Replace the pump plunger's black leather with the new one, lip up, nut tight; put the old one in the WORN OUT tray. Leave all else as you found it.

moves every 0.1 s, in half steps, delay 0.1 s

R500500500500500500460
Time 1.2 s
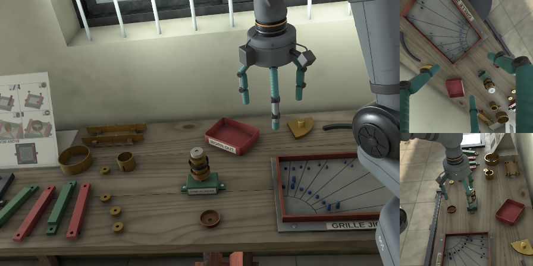C537 R522636445500600499492499400128e551536400

R492502500500506500460
R479504503500518500460
R457506507500542500460
R439510508500570500460
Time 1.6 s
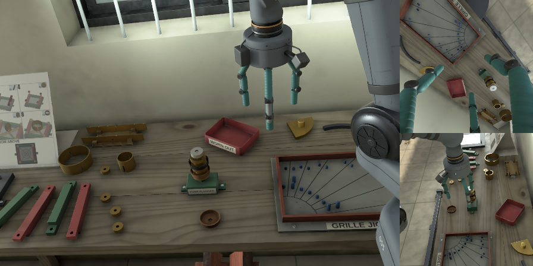C537 R517636446500600499476499403106e547537402

R430514507503590500460
R435514509503600500460
R442514508501604501463
R444514508501606501500
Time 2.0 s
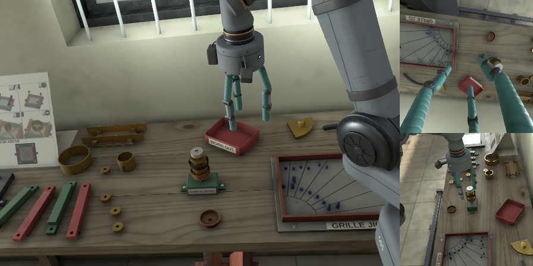C537 R502640447500600499417500445070e534541404

R447514508501606501500
R449514506501606501500
R449516506501604501500
R449518506501604501500
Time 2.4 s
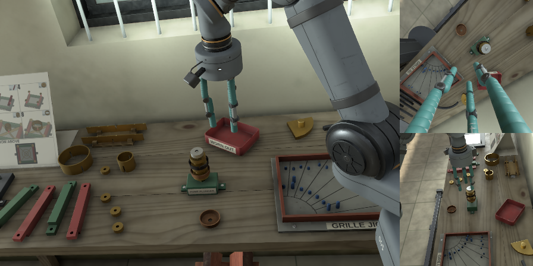C537 R491643449500600499403500523051e524546406

R449522506501604501500
R446526506501606501500
R444534508501602501500
R444542508503596500500
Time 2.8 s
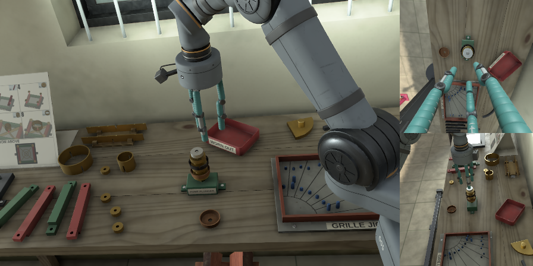C537 R479649450500600499448501585051e514553408

R456542505503576500500
R477536502501544501500
R493522501501520501500
R499508501501508501500
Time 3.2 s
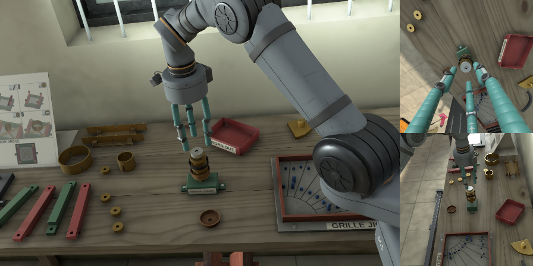C537 R473657451501600499485501599051e508559410

hold
hold
hold
R501502501500504500500
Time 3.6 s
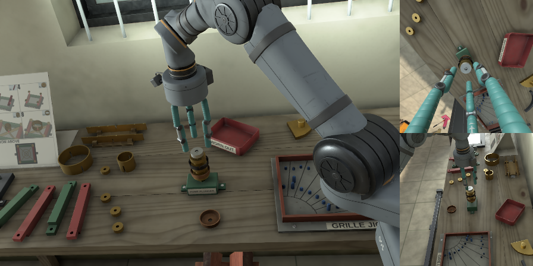C537 R473657451500600500486500599051e508559409

R500508500500518500500
R499514499500538500500
R499520499500566500500
R496522501501588501500
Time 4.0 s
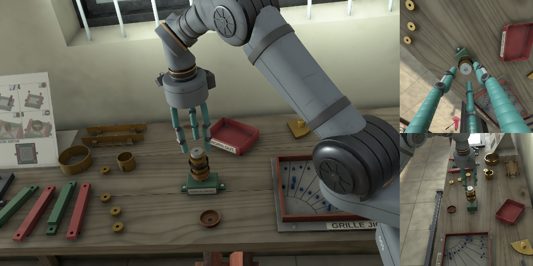C537 R473660451500600500516500599051e506561410

R496522501501596501500
R497522500500594500500e494512503
R497520500500574500500
R500516500500548500500
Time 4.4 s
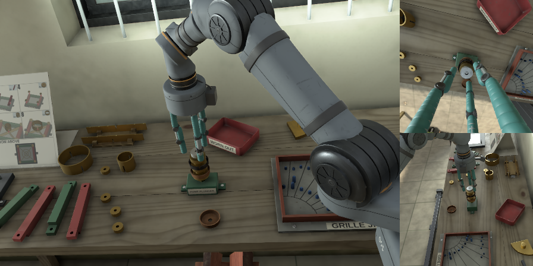C537 R472665451500600500574500568051e505564410

R500508500500526500500
hold
R500502500
R500502500500500500500
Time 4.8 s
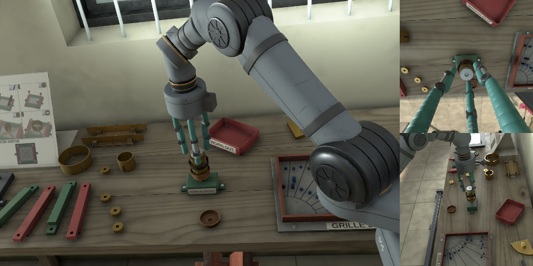C537 R472666451500600500581500559051e504565410

hold
hold
R500500500501500501460
R501502499501498501460
R501502499500488500460
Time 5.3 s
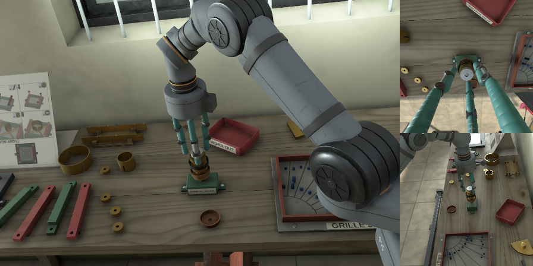C537 R472666451500600500581500559050e505564409

R500500500500470500460
R500500500500434500460
R500500500500402500500
R499500499500386497500
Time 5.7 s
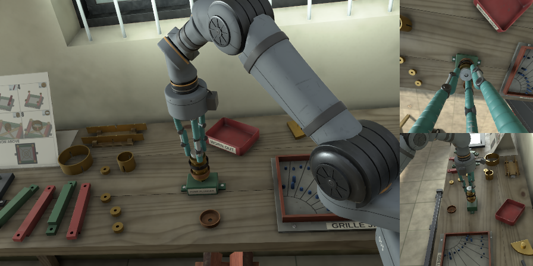C537 R472666451499600500554500584032e505564410

R499500499500384497500
R499500499500384500500
R499500499500382500500
R499500499500384500500
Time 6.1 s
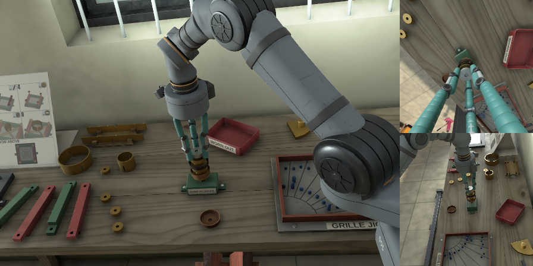C537 R472666451500600500469500595031e506563412

R499500499501384499500
R499500499501384499500
R499500499500384497500
R499500499500384497500
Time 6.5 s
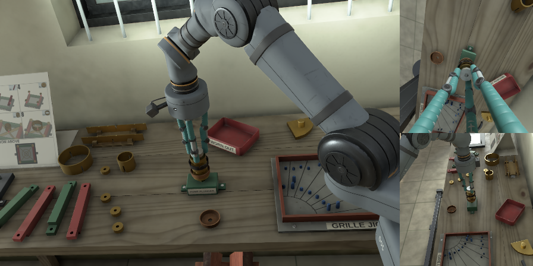C537 R472666451499600500407499536031e507562414

R499500499501384499500
R499500499501384499500
R499500499501384499500
R499500499501384499500
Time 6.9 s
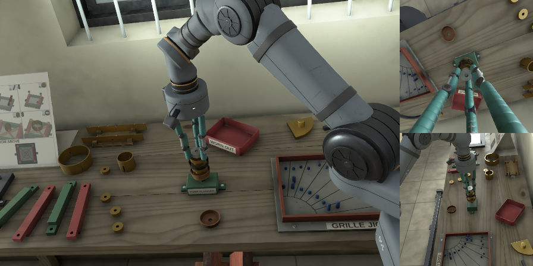C537 R472666451500600500414500450031e509562415

R499500499501384499500
R499500499501384499500
R499500499501384499500
R499500499501384499500
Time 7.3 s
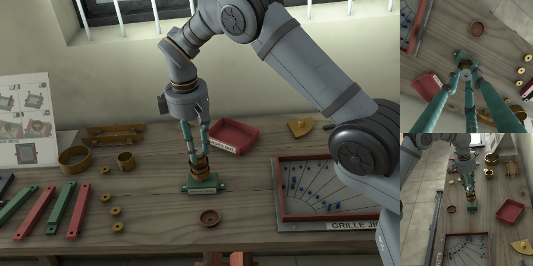C537 R472666451499600500484500401031e510562416

R499500499501384499500
R499500499501384499500
R499500499501384499500
R499500499501384499500
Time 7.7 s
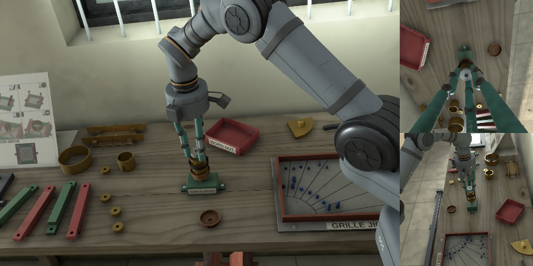C537 R472666451499600499567500426031e511563417

R499500499503384497500
R499500499504384499500
R499500499501392499500
R499500499501434499500
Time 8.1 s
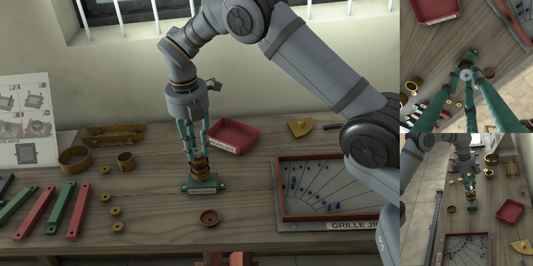C537 R472666451500600500600500505031e512564417

R499500499500478500500
hold
hold
R499500499500520500511
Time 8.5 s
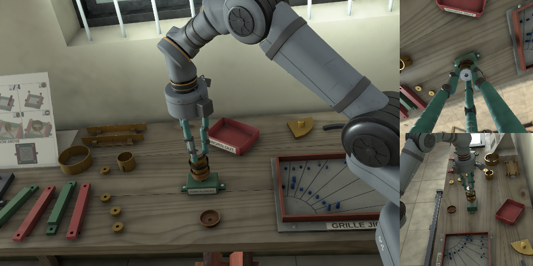C537 R472666451500600500597500524031e512564418

R499500499500544500500
R500500500500576500500
R501500501500604500500e501500501
R501500501501614501500
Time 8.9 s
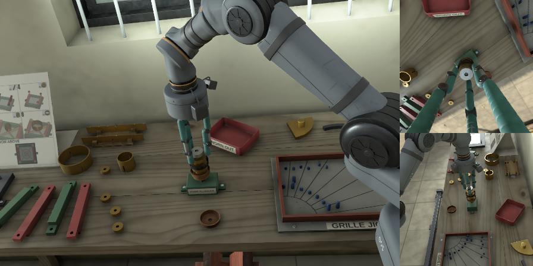C537 R472666450500600500598500482042e512564417

R503500503501616501500
R500498500499614501500
R497498500499614501500
R500500500500614500500
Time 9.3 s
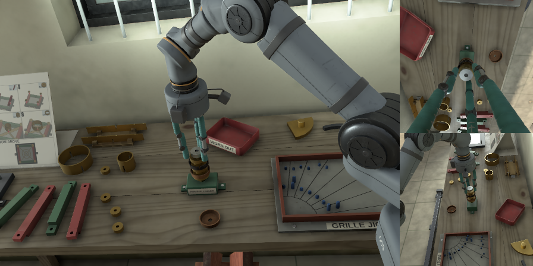C537 R472666451500600500548500412042e511563417

R501500501500616500500
R500500500500614500500
R500500500499614501500
R500500500501614501500
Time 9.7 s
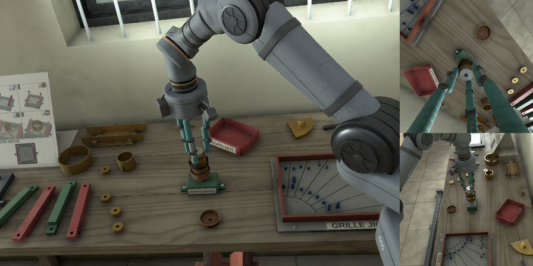C537 R472666451500600500464500407042e509562416

R500498500501616501500
R500498500500616500500
R500500500500616500500
R500500500501614501500
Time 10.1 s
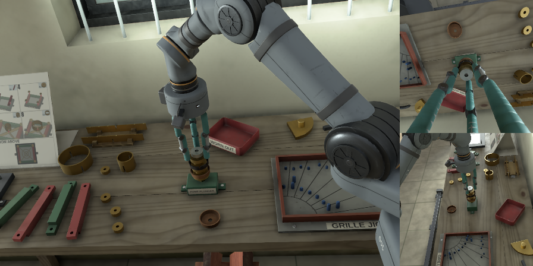C537 R472666451500600500405500470042e508562414

R500500500501614501500
R500498500499616501500
R500500500499614501500
R501500501500614500500
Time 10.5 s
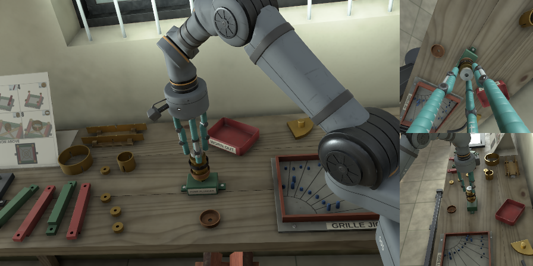C537 R472665451499600500416500554042e507562413

R500500500500616500500
R500498500500614500500e499500496
R500500500500614500500
R501500501500616500500
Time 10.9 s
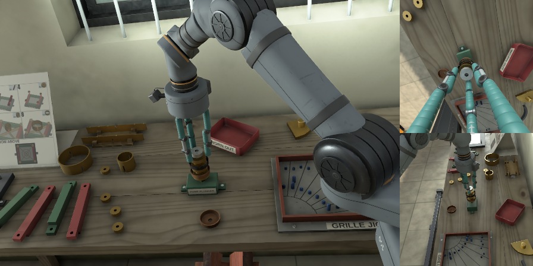C537 R472665451500600500488500599042e506563412

R500500500500614500500
R499500499500614500500
R500500500500606500500
R501500501501566499500
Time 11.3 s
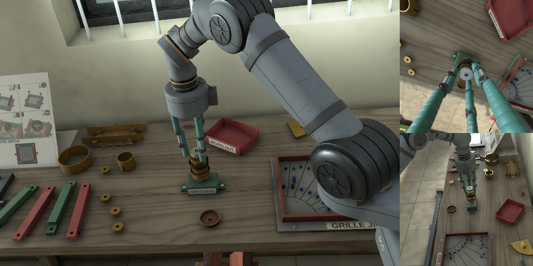C537 R472665451499600500568501573042e505564410

R500500500501522499500
hold
R500500500500500500500
hold
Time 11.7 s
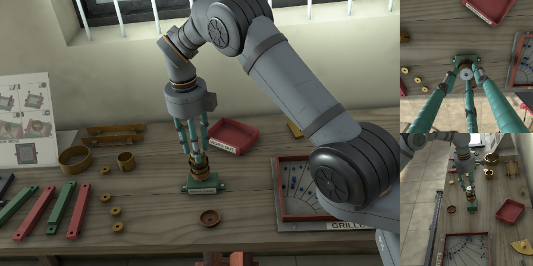C537 R472665451500600500581500558042e504564409

R501500501500498500484
R501500501500486500500
R500498500500470500500
R500498500500434500500
R501498501500400500500
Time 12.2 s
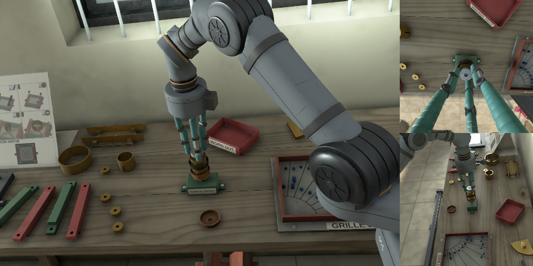C537 R472665451500600500570500572032e505564410

R501498501500386500500
R501498501500384500492
R501498501501386499500
R501498501501384499500
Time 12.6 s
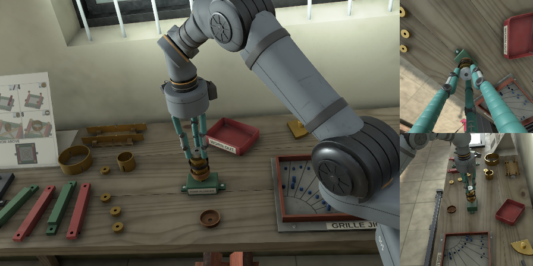C537 R472665451499600500491500600031e506563411

R501498501501382499500
R501498501501382499504
R501498501501384499500
R501498501501384499500
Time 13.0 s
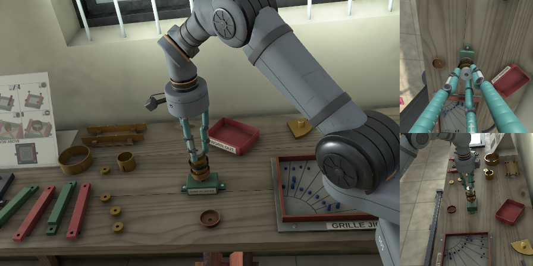C537 R472665451499600500417500555031e507562413

R501498501501384499500
R501498501501384499500
R501498501501384499500
R501498501501384499500
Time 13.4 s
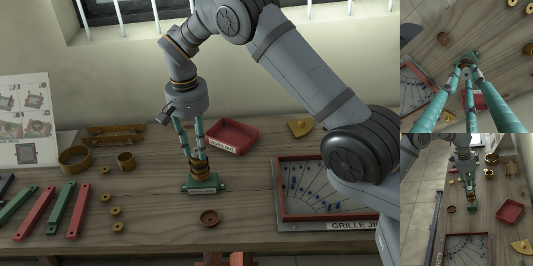C537 R472665451500600499405499470031e508562414

R501498501501384499500
R501498501501382499500e512500508
R501498501501384499500
R501498501501384499500
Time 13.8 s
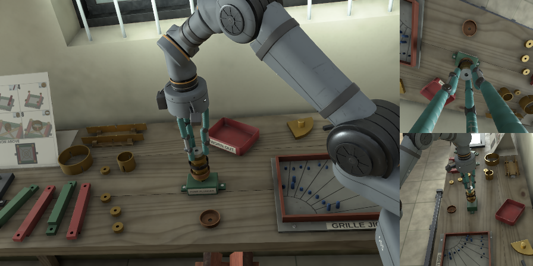C537 R472665451500600499464499407031e510562416

R500498500501384499500
R500498500501386499500
R501498501501386499500
R501498501501384499500
